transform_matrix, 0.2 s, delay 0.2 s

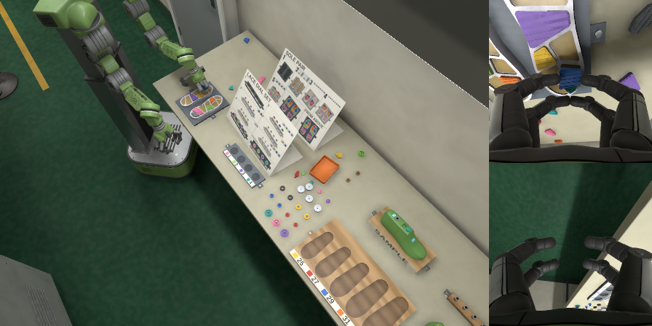R 370 -435 68, 17 -10 -98, 49 87 0, 37, tips 18 -27 131, 18 26 131, -18 26 131, -18 -26 131. L 433 -30 41, 17 11 -98, -55 84 1, 25, tips 18 20 131, 18 -21 131, -18 -7 130, -18 6 130. Base. Camera 996 -1274 1593, -15 46 -88, 98 17 -8
right matrix: -0.853 0.492 0.174 0.370 0.481 0.871 -0.100 -0.435 -0.201 -0.001 -0.980 0.068; gripper: 0.037; thumb: 0.018 -0.027 0.131; index: 0.018 0.026 0.131; middle: -0.018 0.026 0.131; ring: -0.018 -0.026 0.131
left matrix: -0.820 -0.548 0.166 0.433 -0.536 0.837 0.115 -0.030 -0.202 0.005 -0.979 0.041; gripper: 0.025; thumb: 0.018 0.020 0.131; index: 0.018 -0.021 0.131; middle: -0.018 -0.007 0.130; ring: -0.018 0.006 0.130
base: 0.000 0.000 0.000

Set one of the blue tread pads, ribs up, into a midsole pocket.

right matrix: -0.853 0.492 0.175 0.370 0.481 0.871 -0.101 -0.435 -0.202 -0.002 -0.979 0.067; middle: -0.018 0.026 0.130; ring: -0.018 -0.026 0.130
left matrix: -0.822 -0.543 0.169 0.433 -0.531 0.840 0.113 -0.030 -0.203 0.003 -0.979 0.039; gripper: 0.010; thumb: 0.018 0.016 0.129; index: 0.018 -0.015 0.129; middle: -0.018 -0.004 0.128; ring: -0.018 0.004 0.128
